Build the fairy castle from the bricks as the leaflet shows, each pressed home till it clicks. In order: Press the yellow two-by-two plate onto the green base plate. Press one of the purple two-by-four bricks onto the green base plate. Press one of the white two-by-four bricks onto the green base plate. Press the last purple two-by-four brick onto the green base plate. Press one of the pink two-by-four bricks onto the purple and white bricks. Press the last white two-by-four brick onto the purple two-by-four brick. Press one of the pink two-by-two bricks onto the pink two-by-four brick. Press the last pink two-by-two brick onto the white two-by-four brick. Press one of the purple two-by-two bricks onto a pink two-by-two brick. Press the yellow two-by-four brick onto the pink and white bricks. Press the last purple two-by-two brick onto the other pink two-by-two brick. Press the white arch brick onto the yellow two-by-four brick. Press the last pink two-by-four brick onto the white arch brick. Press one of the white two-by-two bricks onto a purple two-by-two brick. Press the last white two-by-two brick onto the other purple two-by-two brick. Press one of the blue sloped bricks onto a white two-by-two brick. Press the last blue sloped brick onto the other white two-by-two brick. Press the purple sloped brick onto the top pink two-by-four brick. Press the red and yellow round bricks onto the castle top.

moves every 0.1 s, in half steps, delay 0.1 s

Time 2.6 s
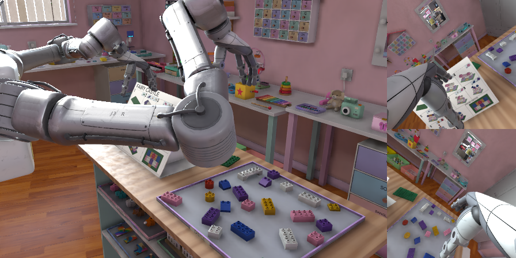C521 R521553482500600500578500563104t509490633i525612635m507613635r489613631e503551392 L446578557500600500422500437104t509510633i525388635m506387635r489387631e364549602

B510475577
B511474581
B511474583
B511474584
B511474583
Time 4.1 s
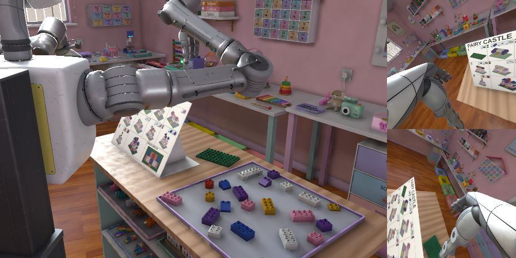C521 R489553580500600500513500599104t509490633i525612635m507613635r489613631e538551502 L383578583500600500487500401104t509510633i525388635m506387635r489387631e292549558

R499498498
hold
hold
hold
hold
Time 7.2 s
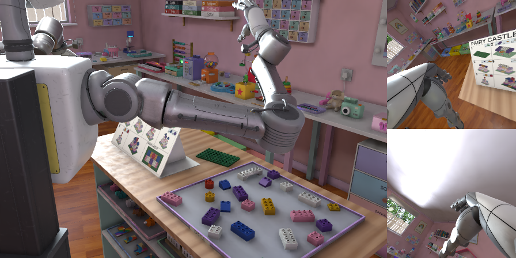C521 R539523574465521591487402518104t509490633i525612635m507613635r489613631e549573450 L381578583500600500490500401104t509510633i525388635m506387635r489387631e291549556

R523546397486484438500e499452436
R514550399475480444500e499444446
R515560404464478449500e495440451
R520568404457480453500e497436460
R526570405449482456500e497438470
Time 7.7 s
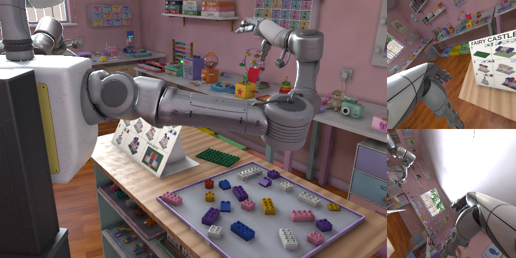C521 R546539548472553580438426527104t509490633i525612635m506613635r489613631e548563432 L380578583500600500490500401104t509510633i525388635m506387635r489387631e290549556

R530566404444486462500e495440476
R535560403443490468500e495446484
R536550405444494472500
R534538409445496477500
R532528416448498481500
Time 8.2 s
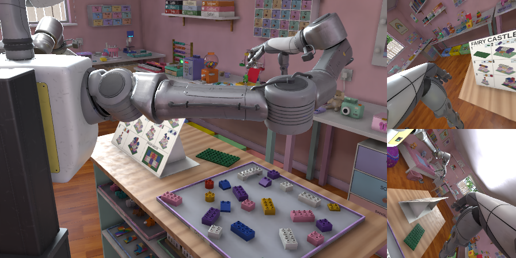C521 R556557522488589543418466546104t509490633i525612635m506613635r489613631e546551424 L381578583500600500490500401104t509510633i525388635m506387635r489387631e291549556

R529520423452500486500
R525514431459502489500
R518506441466502491500
R513502455472502493500
R510500467478502494500
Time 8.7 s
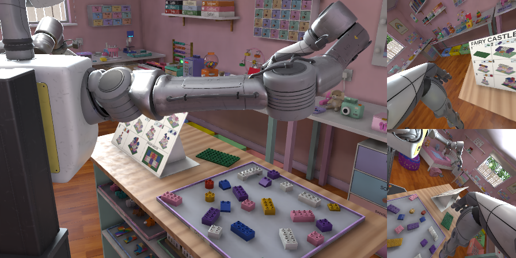C521 R563562503498600508416494554104t509490633i525612635m506613635r489613631e545543422 L381578583500600500490500401104t509510633i525388635m506387635r489387631e291549556

R504498479486502495500
R500496490
hold
R498498497
hold
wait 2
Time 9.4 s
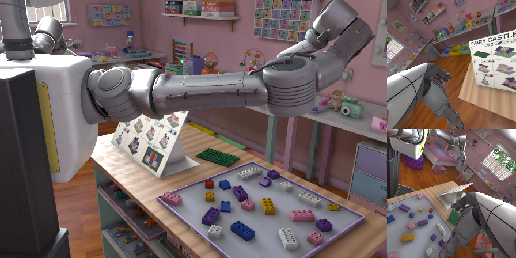C521 R565562499500600500416500555104t509490633i525612635m506613635r489613631e544541423 L381578583500600500490500401104t509510633i525388635m506387635r489387631e291549556

R496496498
R495496496
R495496496
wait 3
Ri498500500m499491500r500497500
Ri496500500m499468493r499473500
Ri493500500m499444471r499442481
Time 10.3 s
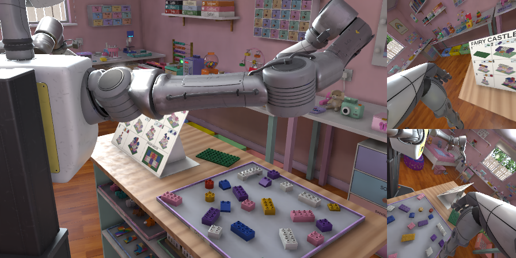C521 R564562499500600500416500555104t509490633i524612635m506611635r489612631e544541422 L381578583500600500490500401104t509510633i525388635m506387635r489387631e291549556

Ri494500500m501450453r500438454
Rm502471455r501463447
Rr502488464
hold
Ri499500500r501500494
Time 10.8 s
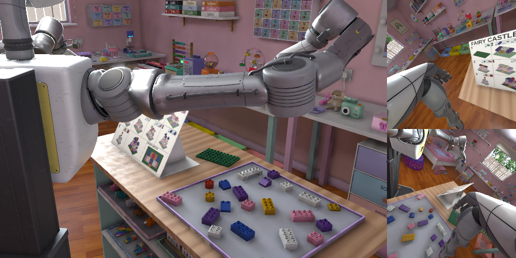C521 R564562499500600500416500555074t509490633i517612634m506548583r489543578e544541422 L381578583500600500490500401104t509510633i525388635m506387635r489387631e291549556

Rr500501496
hold
hold
R504500495500504500500t501505501i500493501
R514508492500510500500t501508501i500490501
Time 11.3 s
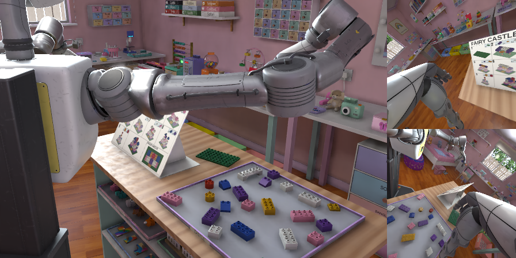C521 R564562499500600500416500555073t509490633i516612634m506547581r489544572e544541422 L381578583500600500490500401104t509510633i525388635m506387635r489387631e291549556

R530534487500520500500t502511501i500488501e502532496
R542562483500528500500t502510500i500490500e503556490
R551582481500530500500t501509500i500490497
R554592482500532500500t502509496i500490493
R551598479502532499500t502509493i500490490
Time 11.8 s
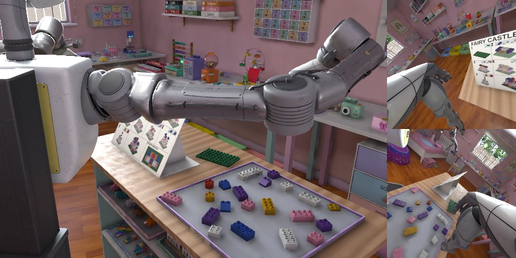C521 R575576495499600499430500571048t511506634i516592634m506547581r489544572e544549419 L381578583500600500490500401104t509510633i525388635m506387635r489387631e291549556

R548596481502532499500t502510490i500491491
R548596481500532497500t502509491i500496495
R551596481500530497500t501504495i500496498
R550598483500530497500
R547598482500530497500t500501500
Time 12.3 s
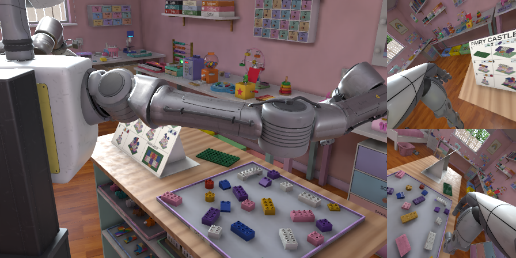C521 R588602491499600499453500588029t514519622i516581623m506547581r489544572e542560415 L381578583500600500490500401104t509510633i525388635m506387635r489387631e291549556

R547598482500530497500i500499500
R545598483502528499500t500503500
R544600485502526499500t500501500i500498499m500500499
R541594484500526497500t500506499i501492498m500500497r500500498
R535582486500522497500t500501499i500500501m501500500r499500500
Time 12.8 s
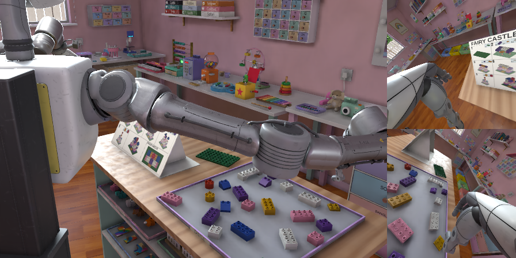C521 R601629487498600500476500597026t515521622i517578623m506547580r489544571e541572416 L381578583500600500490500401104t509510633i525388635m506387635r489387631e291549556

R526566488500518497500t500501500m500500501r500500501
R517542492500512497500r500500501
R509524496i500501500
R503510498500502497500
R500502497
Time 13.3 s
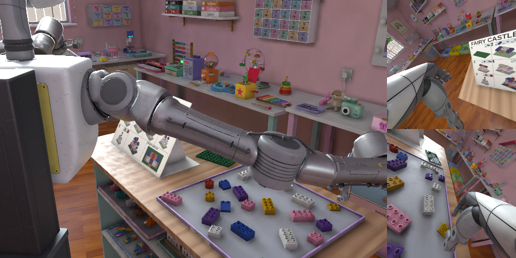C521 R606643485499600500488500599024t515522622i517579624m506547580r489544572e541581420 L381578583500600500490500401104t509510633i525388635m506387635r489387631e290549556

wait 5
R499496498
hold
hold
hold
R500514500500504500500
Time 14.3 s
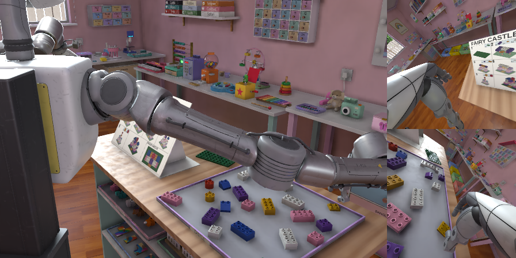C521 R607643485500600500488500599024t515522622i517579624m506547580r489544572e541581420 L381578583500600500490500401104t509510633i525388635m506387635r489387631e291549556

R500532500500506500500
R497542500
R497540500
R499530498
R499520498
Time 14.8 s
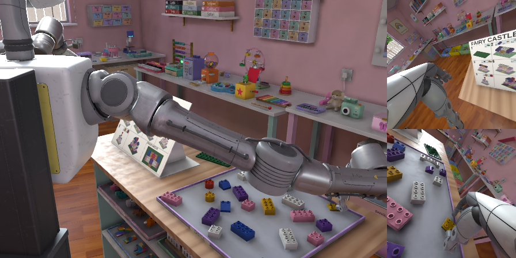C521 R607652485499600500490500600024t515522622i517579624m506547580r489544572e540586422 L381578583500600500490500401104t509510633i525388635m506387635r489387631e291549556

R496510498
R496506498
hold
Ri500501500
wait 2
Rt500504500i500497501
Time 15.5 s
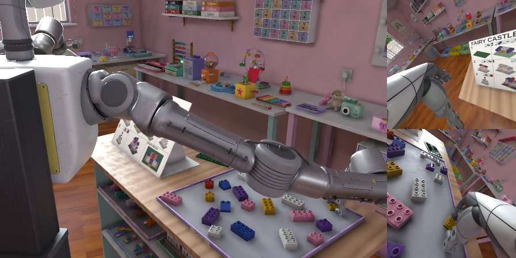C521 R607654486500600500490500600024t515522622i517579623m506547580r489544572e540588423 L381578583500600500490500401104t509510633i525388635m506387635r489387631e291549556

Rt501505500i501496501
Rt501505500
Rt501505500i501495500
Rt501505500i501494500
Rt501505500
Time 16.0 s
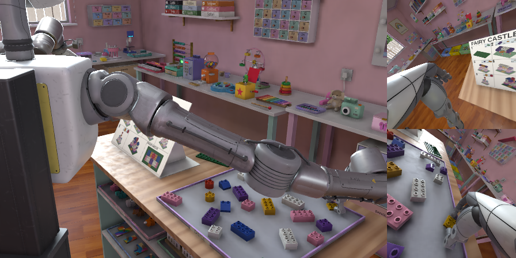C521 R607654486500600500490500600017t516529622i517576624m506547580r489544572e540587423 L381578583500600500490500401104t509510633i525388635m506387635r489387631e291549556

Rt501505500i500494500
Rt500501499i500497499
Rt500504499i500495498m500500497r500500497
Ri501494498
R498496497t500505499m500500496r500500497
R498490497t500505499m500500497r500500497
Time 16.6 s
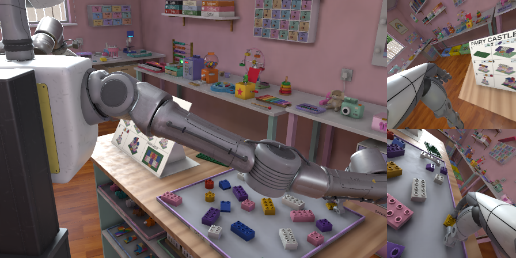C521 R607654486500600500490500600013t517531622i517574623m506547578r489544569e540588423 L381578583500600500490500401104t509510633i525388635m506387635r489387631e291549556

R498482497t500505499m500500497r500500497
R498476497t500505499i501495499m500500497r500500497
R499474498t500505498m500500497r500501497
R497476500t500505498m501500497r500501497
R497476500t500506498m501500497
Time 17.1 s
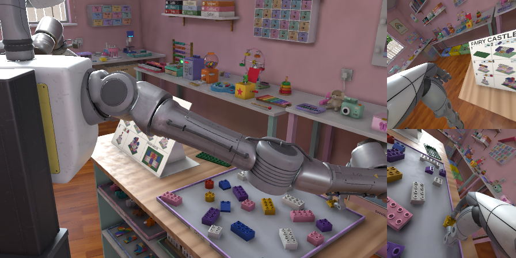C521 R607650485500600500490500600012t517532622i518573624m506547573r489544564e540585421 L381578583500600500490500401104t509510633i525388635m506387635r489387631e291549556

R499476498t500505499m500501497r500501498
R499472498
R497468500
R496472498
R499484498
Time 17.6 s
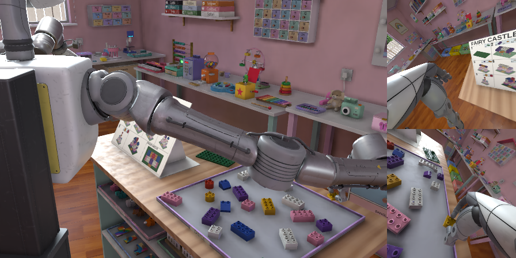C521 R607643486500600500490500600012t517532622i518573624m507548569r489545562e540581420 L381578583500600500490500401104t509510633i525388635m506387635r489387631e291549556

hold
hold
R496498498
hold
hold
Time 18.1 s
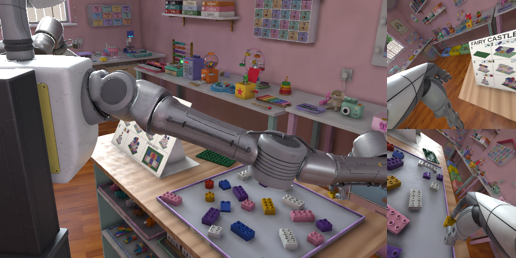C521 R607642486500600500490500600012t517532622i518573624m507548569r489545562e541580419 L381578583500600500490500401104t509510633i525388635m506387635r489387631e291549556

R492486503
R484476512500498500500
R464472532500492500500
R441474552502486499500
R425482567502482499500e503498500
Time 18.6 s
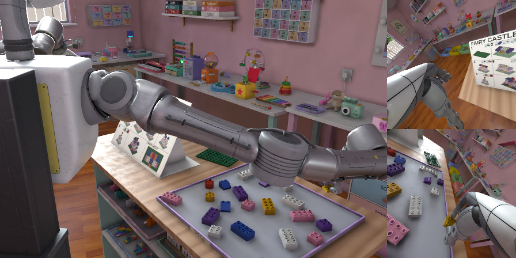C521 R602638490500600500487500599012t517532622i518573624m507548569r489545562e541578418 L381578583500600500490500401104t509510633i525388635m506387635r489387631e291549556

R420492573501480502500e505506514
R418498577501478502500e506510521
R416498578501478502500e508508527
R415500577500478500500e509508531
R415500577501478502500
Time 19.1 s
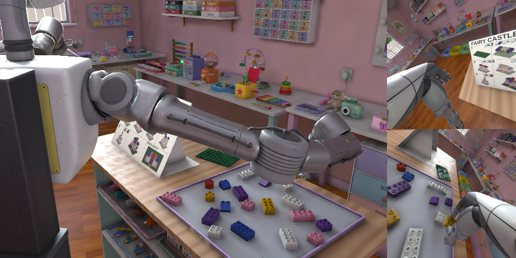C521 R581637510500600499469501595012t517532622i518573624m507548569r489545562e541578420 L381578583500600500490500401104t509510633i525388635m506387635r489387631e291549556

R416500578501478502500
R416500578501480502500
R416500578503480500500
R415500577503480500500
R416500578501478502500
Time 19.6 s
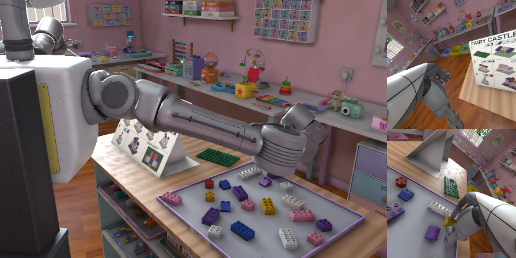C521 R560638531500600500451501587012t517532622i518573624m507548569r489545562e544579431 L381578583500600500490500401104t509510633i525388635m506387635r489387631e291549556

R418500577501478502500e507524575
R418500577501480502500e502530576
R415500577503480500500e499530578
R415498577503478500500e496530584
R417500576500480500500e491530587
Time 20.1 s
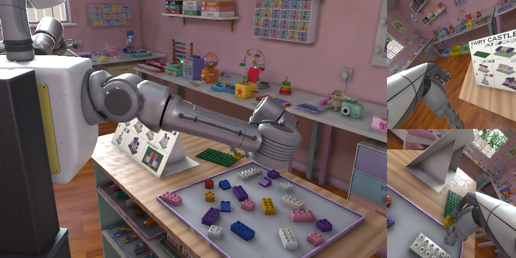C521 R538639551500600500435500576012t517532622i518573624m507548569r489545562e546584449 L381578583500600500490500401104t509510633i525388635m506387635r489387631e291549556

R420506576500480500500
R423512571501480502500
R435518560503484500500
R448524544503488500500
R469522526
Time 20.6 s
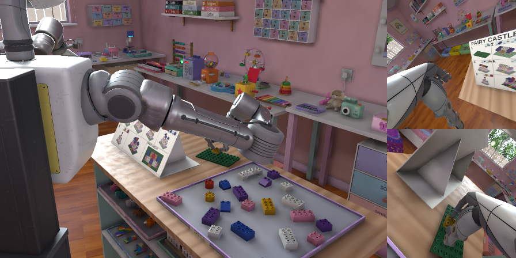C521 R519643570500600500423500564012t517532622i518573624m507548569r489545562e542592470 L381578583500600500490500401104t509510633i525388635m506387635r489387631e291549556

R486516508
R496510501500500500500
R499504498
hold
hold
